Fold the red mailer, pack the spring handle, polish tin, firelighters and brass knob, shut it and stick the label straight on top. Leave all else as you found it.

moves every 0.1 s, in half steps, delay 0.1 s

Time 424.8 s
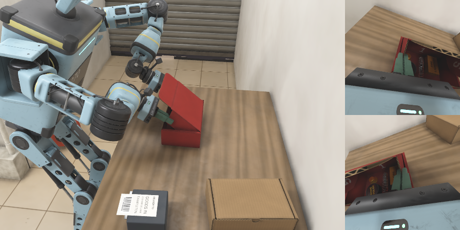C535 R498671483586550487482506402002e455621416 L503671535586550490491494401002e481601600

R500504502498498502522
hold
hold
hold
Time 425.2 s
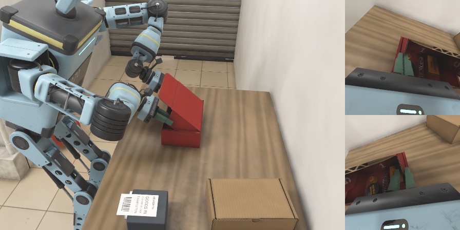C535 R498672483586550488482505402021e455621416 L503671534586551490491494401002e481601600

R496498499
R471484502501500504500
R450472499502500512500
R458474472503502523500e479472463
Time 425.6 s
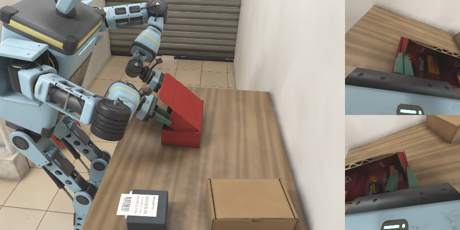C535 R495671483585551488483505402024e455621416 L503671534585551489491495401002e481601600

R476486442504502529500e458460431
R488494428505500533500e439458416
R493494424505500535500e433460421
R499482437505500533500e440456439
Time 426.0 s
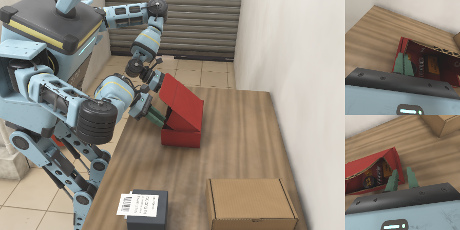C535 R488667473573568489481504402024e446614403 L503671534585551489491495401002e481601600

R503466454505498533476e453456459
R507442481503498533500e482450487
R511424508503496533500e506442511
R512416530503494533500
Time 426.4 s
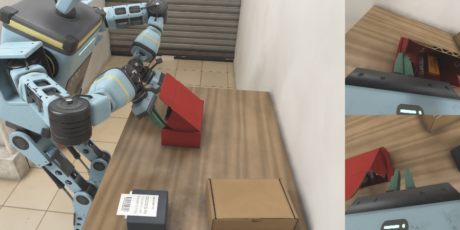C535 R489659463554584492482503402006e437604394 L503671534585551490491495401002e481601600

R512422544501494533500
R511444566502496529500
R508470586503498523500
R508486596502500516500e561480584
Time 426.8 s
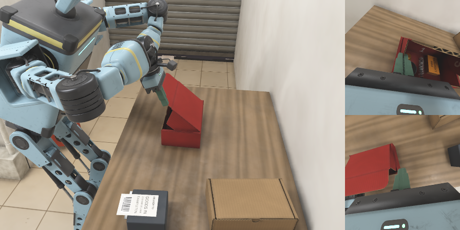C535 R492643472533594495485500401000e445593403 L503671534585551490491495401002e481601600

R508494598502500514500e554482587
R506498598502500512500
R502500593503500510500
R490518565501500508500
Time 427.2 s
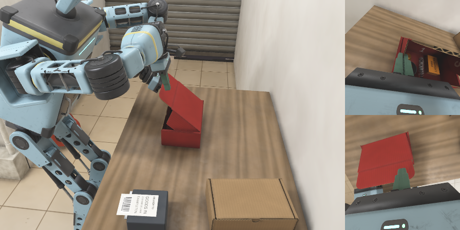C535 R493641494521598497485500401000e457590423 L503671534585551490491495401002e481601600

R479528533501500504500 L500500500500498498522
R484520510
L500500498498500498500
R498502500
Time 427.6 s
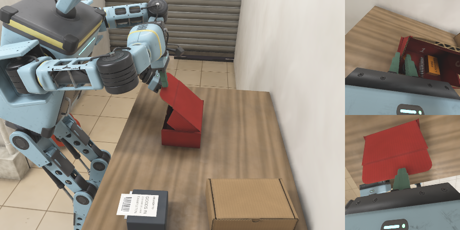C535 R490644503517598497485500401000e461592430 L503671534586551490492495400023e481601600

L495498503500500500500
L471482506501500506500
L452470513502500512500e495472519
L466474539503500523500e480460552
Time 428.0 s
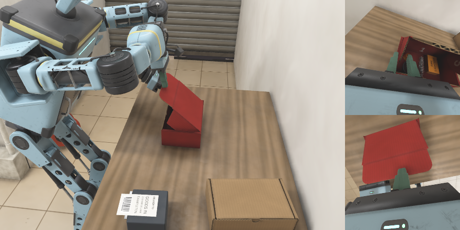C535 R490645503517598497486500401000e461592430 L501670535585552490491495401024e481600601

L494486566506500531500e464454596
L513494577505500535500e452454610
L519496576505500535500e446476609
L531498561505502535500e450496590
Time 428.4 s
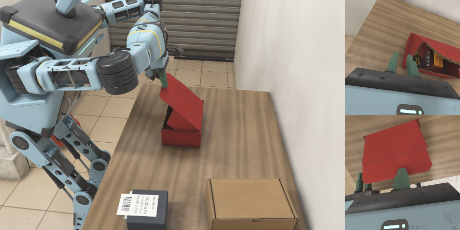C535 R490645503517598498486500401000e461592430 L498666547572569492492497400024e473591618

R498504500 L548500543505502535536
R486536502 L566506520505504535500
R473566504 L581508500507506535500
R467578505 L586506492507506535500
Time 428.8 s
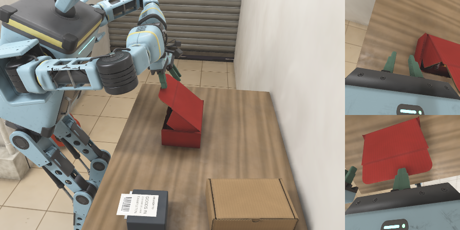C535 R489648504517598497486500401000e461593430 L508666557551586494491498400041e466589630

R467578503e506532503 L585506488505506533540
R471574504e504532499 L577508471505506533540
R477568503 L564508449506506531536
R479564503 L538508423503504523500
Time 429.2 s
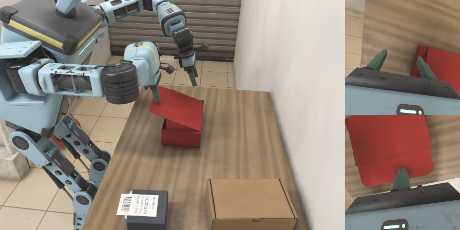C535 R482665505517598497486500401000e462601430 L526668553527596497487500401088e473589618

R480560501 L512510405502502514500e531512399
R488536502 L499508399503500510500
R496512501 L495506398503500510500
L494510400501500510500
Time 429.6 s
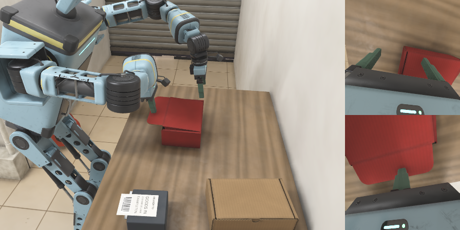C535 R478676505517598498486500401000e463608431 L531670533513599498485500401110e480593595

L496510400501500510500
L494512400503500508500e494528388
L493518410503500508500e485530393
L492532444
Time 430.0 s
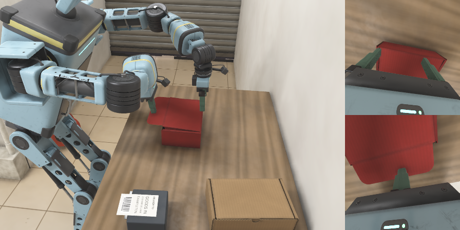C535 R478676505517598498486500401000e463608431 L529672511504600499485500401110e481600572

L491542478
L496528497
hold
hold
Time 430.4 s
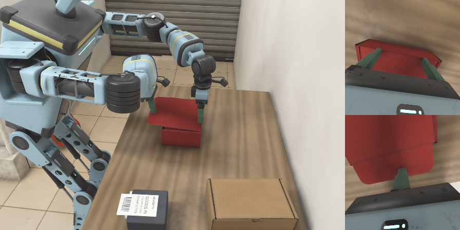C535 R478676505517598498486500401000e463608431 L528679503502600500485500401110e480606563

hold
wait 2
L502498500
hold
L500500500500500502500
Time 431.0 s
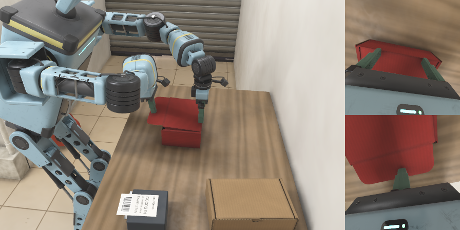C535 R478676505517598498486500401000e463608431 L528679503502600500485500401110e480606563

hold
hold
L500506502500498500500
L502514502
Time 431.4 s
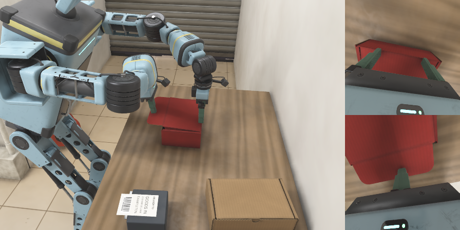C535 R478676505517598498486500401000e463608431 L528679503502600500485500401110e480606563

L502518502500498500500
L500518500
L500520500
hold
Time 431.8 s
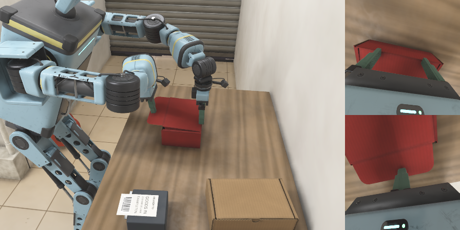C535 R478676505517598498486500401000e463608431 L528680504502600500487500401110e480607562

hold
hold
hold
R495528495
R487554490500498500500 L500518500
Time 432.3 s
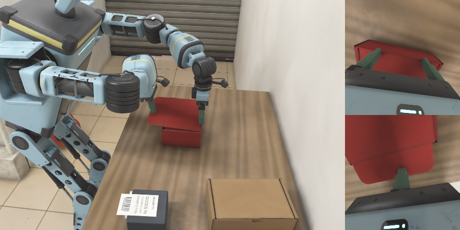C535 R478677505518598498486500401000e463608431 L528680504502600500487500401110e480608562

R487560492498498498500e498528498 L500516500
R489558494499500496500e499524504
R490560497499500494500
R494554497499500496500
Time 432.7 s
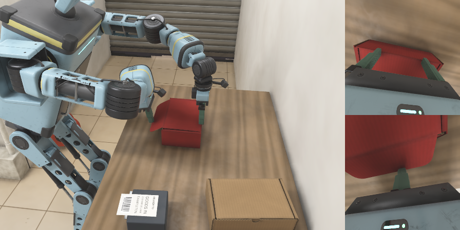C535 R475689504520598497486500401000e462614431 L528681504502600500487500401110e480608562

R498534500498500498500
R506508499500500498500
R512484498505500497500
R523468497509500493500
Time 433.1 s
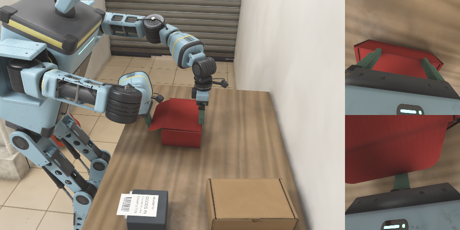C535 R474694504523597498487501401000e462618432 L528681504502600500487500401109e480608562

R533456497511498492500
R539452496513498494500
R541450494515500496500e489470468
R544452492515500496500
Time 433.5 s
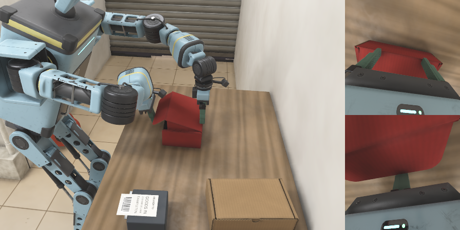C535 R479685504526596507488510401000e460615426 L529680504503600500487500401109e480607562

R546464489515498496500 L492522501
R550478489514498498500 L492522501
R552490489514500498500 L492522501
R548496491512500498500 L492522501
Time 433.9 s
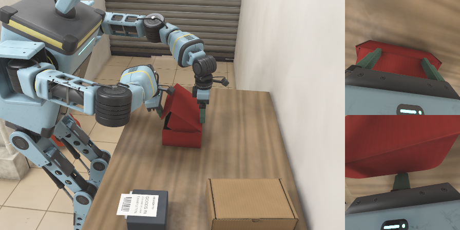C535 R488679502528595517490521403000e458612419 L529679504503600500487500401109e480607562

R533498493508500497500 L492522501
L492520501
hold
L492518501
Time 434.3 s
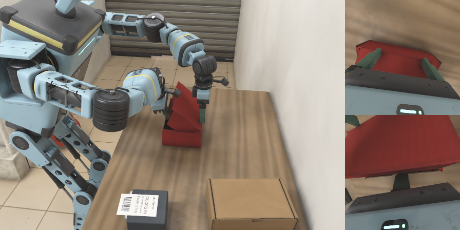C535 R493679502529593522490526404000e456613417 L529679504503600500487500401109e480607563

L490514503501500504460
R508496499 L480498513501502506460
R512494500 L470478526503502510460
L466466541504502513463
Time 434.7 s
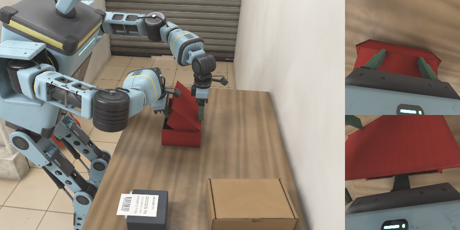C535 R494678501529593522490526404000e456613417 L527677505500600500487500401080e480606564

L461462547502500512500
L460464551502500512500e503464561
L461470547502502512500
R502500500 L470490528501502508500
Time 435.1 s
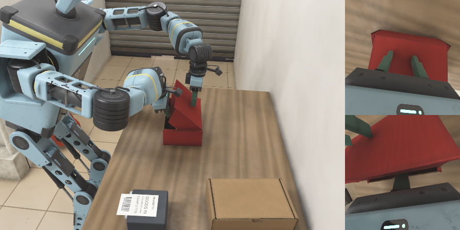C535 R494678502529593522490526404000e456613417 L519669516492600502487501401051e482599577

L478512511
L481526503
R502496500 L481534503
R494494501500500498500 L479542505
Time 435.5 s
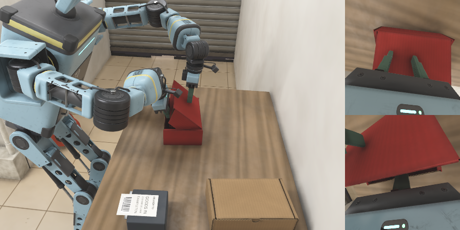C535 R494679502528593522490525404000e456613417 L516669518490600500488499401051e482597583

R485492504 L479548505
R471490506 L487546504
R459488506e499488496 L493534503502500498500
R446476508 L496532501502500488500e499498504
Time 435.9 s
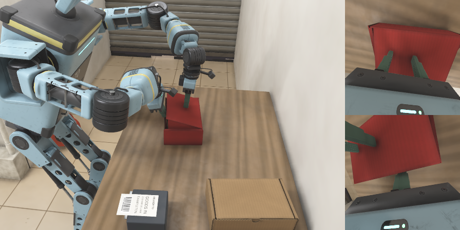C535 R488678502529593522491526404000e456613416 L512676518489599501487499401051e482600584

R442466510 L498526502499500480500
R461474506 L500514500498500484500
hold
R500500500
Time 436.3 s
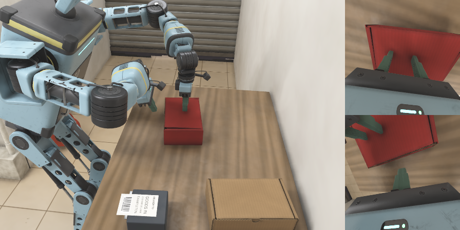C535 R479672504529593522491526404000e456610416 L511680519500600500487500401050e482599586

hold
hold
L502508500
L502512500
L502512500
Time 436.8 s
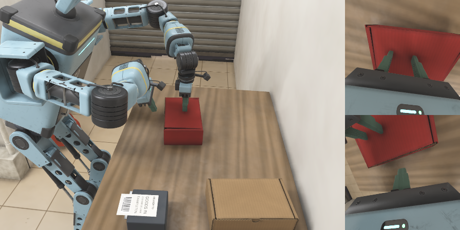C535 R479672504529593522491526404000e456610416 L511680519500600500487500401050e482599586

L502510500
L502512500
hold
L502512500
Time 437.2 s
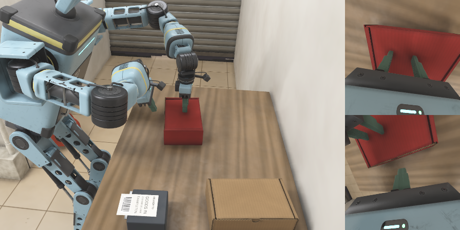C535 R479672504529593522491526404000e456609416 L511681519500600500487500401050e482599585

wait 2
R497510524492488497540 L504480515500500500486
R492518541485474492540 L506450531500498498500
R495518521480472487540 L510446556497494495500
R498516484478474485529 L511466578497492493500e485466575
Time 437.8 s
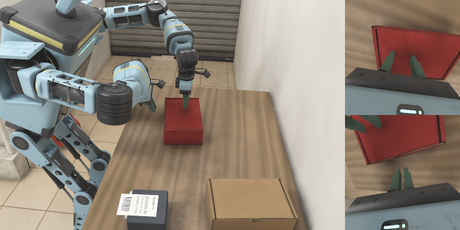C535 R478675508530593520501520402016e459610421 L512676522501600501488501401036e482596589

R504518444476478482500 L514476587499490492500
R510520417476480482500e478482458 L514476585499490490500
R512520403476480482500e469482449 L514478587499490490500
R514516403474480482500 L512480583499492492500
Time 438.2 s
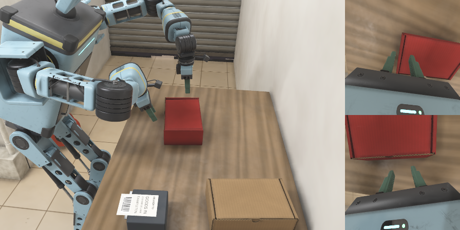C535 R479679498539591509520502402045e457607418 L515669540508600500495500400036e477590606

R512516405474480482500 L507488552501496496500
R512518403474482482500
R514518401474482482500e455494447
R514516403474480482500e451496448
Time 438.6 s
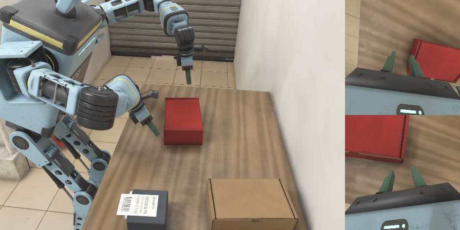C535 R482682477551586499533480408045e448606405 L517666552511599500499500400036e473589616

R514516407474480484500e437522436
R512518405476482484500e419546432
R512516403476482482500e412542437
R512516405474480482500e411534447
